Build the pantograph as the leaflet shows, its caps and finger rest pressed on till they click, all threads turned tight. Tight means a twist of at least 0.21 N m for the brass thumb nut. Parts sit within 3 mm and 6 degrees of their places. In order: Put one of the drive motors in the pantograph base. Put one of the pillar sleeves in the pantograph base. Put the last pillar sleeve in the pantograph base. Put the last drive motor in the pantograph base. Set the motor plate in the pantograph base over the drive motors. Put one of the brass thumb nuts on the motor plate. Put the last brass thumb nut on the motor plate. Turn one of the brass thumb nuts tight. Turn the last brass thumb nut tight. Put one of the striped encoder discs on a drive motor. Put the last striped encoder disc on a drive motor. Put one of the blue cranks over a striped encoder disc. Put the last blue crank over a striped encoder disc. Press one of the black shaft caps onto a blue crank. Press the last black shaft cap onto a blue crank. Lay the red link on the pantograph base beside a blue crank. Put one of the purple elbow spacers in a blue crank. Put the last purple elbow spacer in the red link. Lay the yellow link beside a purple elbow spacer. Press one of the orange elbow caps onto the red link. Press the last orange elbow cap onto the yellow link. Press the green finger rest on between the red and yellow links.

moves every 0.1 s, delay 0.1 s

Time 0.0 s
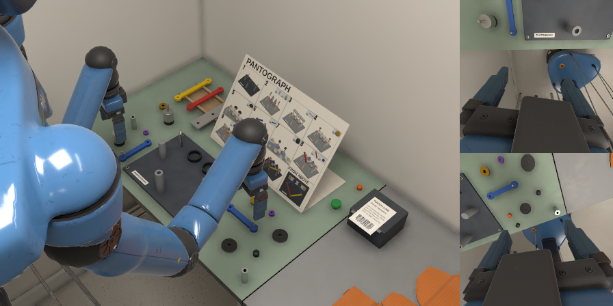C546 R513787485500600500550500414094e473741416 L421787551500600500550500414094e399754479

hold
L502503496
L506508490
L512509479
L519506468
L524503460
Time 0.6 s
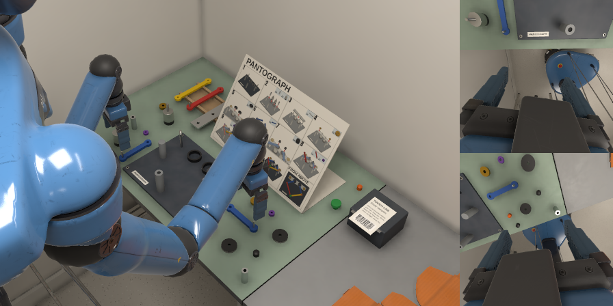C546 R513787485500600500550500414094e473741416 L427791542500600500550500414094e397755472

L526500455
L525499456
L524499458
L520499467
L513499478
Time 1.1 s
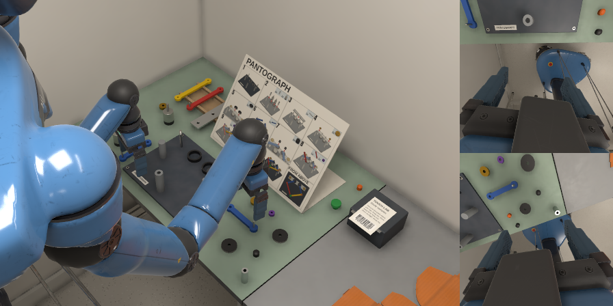C546 R513787484500600500550500414094e473741416 L440790520500600501550501414094e390755461

L507499489
L502500496
hold
hold
hold
B501503501
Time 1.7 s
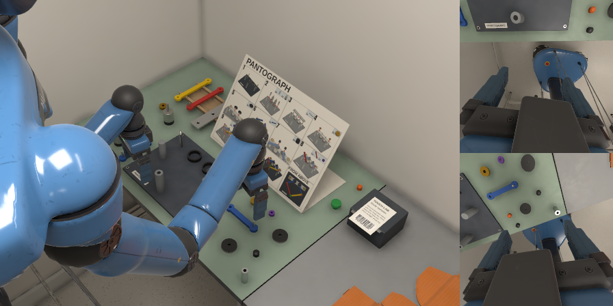C546 R513787485500600500550500414094e473741416 L441790517500600500550500414094e389755460

B505510504
L500500501 B511519508
B516528511
B519537514
B523545517
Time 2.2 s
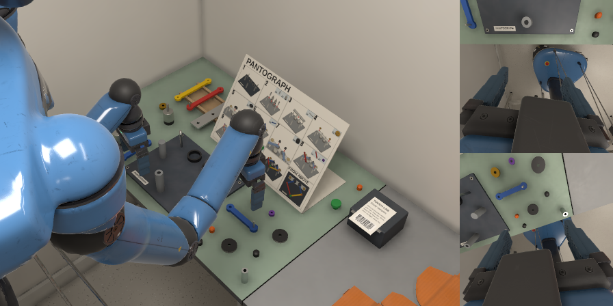C546 R510787501500600500553500415094e473741432 L437790531500600501553501415094e387755474

B526550520
B528554522
B529557523
B530557522
B529556522
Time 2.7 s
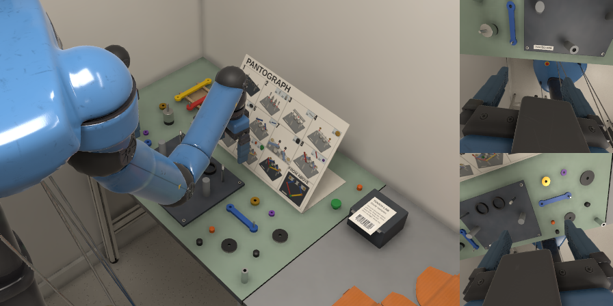C546 R500787540500600500560500420094e468741472 L426790564500600500559500420094e379755506

B528555522
B526551520
B524545518
B520537515
B516530512
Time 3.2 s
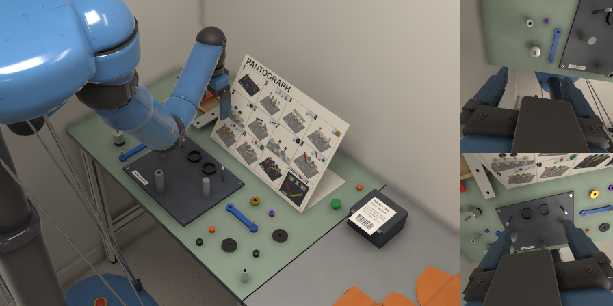C546 R487787579500600500566500424094e461741506 L411791598500600500565500424094e370755534

B511521509
B506511505
hold
hold
hold
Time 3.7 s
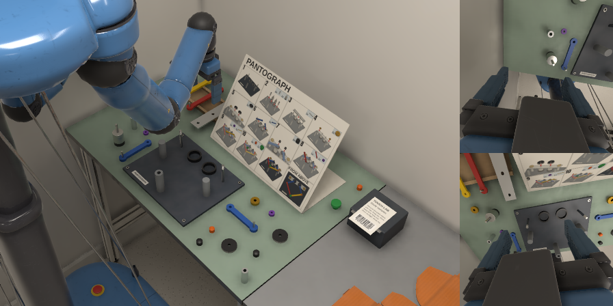C546 R483787590500600500567500426094e459741514 L407791606500600500567500426094e368755540

hold
hold
R499500502
hold
hold
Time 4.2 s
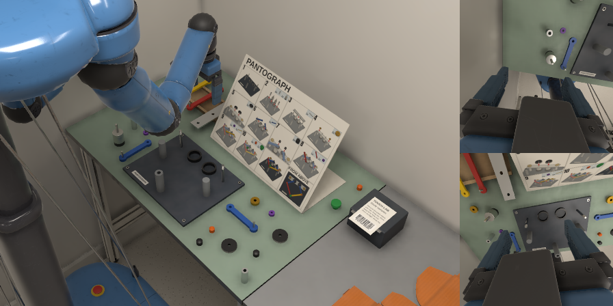C546 R483787589500600500567500426094e459741514 L407791606500600500567500426094e368755540

hold
R502501493500500500460 L505503498500500500460
R505503486500500500460 L510509497500500500460
R509505475500500500460 L518518495500500500460
R512508464500500500460 L525524494
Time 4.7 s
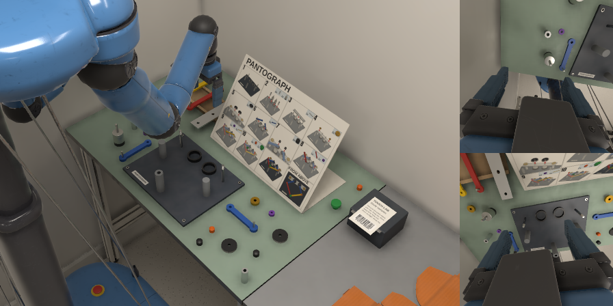C546 R485788584500600500567500426081e459744508 L410793605500600500567500426094e368755541

R514510457500500500462 L527524494
R515511453 L524521494500500499473
R516511452 L517515495
R516511452 L509508497
R515511453 L504504499
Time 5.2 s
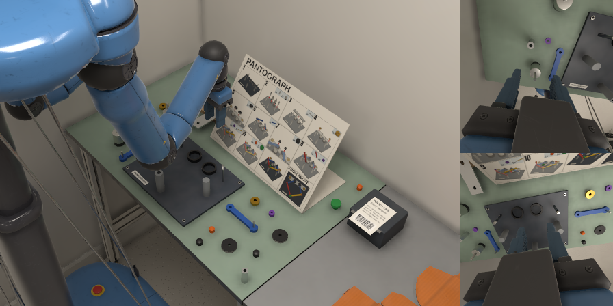C546 R493794560500600500567500426036e456752488 L422805602500600500567500426053e369755543

R515511453 L501501500
R516510453
R516511453
R515511452
R515511452
